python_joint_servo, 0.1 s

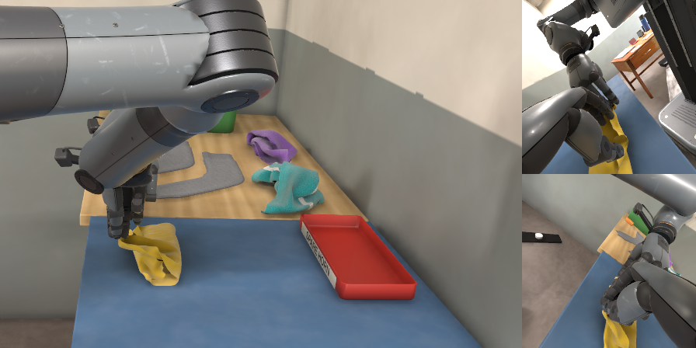R joints 98 22 -106 110 47 -28 61, 380 219 67, 0 1 -100, 25 97 1, 0, tips 17 47 121, 24 53 125, 6 48 122, -14 43 56. L joints 3 57 1 105 113 -95 -78, 417 297 64, -7 -28 -96, 17 94 -29, 44, tips 17 -17 124, 26 -77 125, 6 -76 124, -13 -40 67. Torso joints 625. Camera 183 -753 494, 39 87 -30, 92 -38 10
right.servo_j([1.704, 0.381, -1.853, 1.917, 0.822, -0.495, 1.069])
right.gripper.move(0.000)
right.move_thumb(0.017, 0.047, 0.121)
right.move_index(0.024, 0.053, 0.125)
right.move_middle(0.006, 0.048, 0.122)
right.move_ring(-0.014, 0.043, 0.056)
left.servo_j([0.051, 1.001, 0.018, 1.837, 1.972, -1.659, -1.364])
left.gripper.move(0.044)
left.move_thumb(0.017, -0.017, 0.124)
left.move_index(0.026, -0.077, 0.125)
left.move_middle(0.006, -0.076, 0.124)
left.move_ring(-0.013, -0.040, 0.067)
torso.move(0.625)

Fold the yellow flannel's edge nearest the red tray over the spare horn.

right.servo_j([1.704, 0.380, -1.854, 1.916, 0.824, -0.494, 1.068])
right.move_thumb(0.021, 0.071, 0.107)
right.move_index(0.022, 0.033, 0.116)
right.move_middle(0.006, 0.037, 0.116)
right.move_ring(-0.013, 0.042, 0.057)
left.servo_j([0.034, 1.008, 0.034, 1.834, 1.980, -1.669, -1.377])
left.gripper.move(0.045)
left.move_thumb(0.017, -0.016, 0.124)
left.move_index(0.026, -0.078, 0.125)
left.move_middle(0.006, -0.077, 0.124)
left.move_ring(-0.014, -0.040, 0.066)
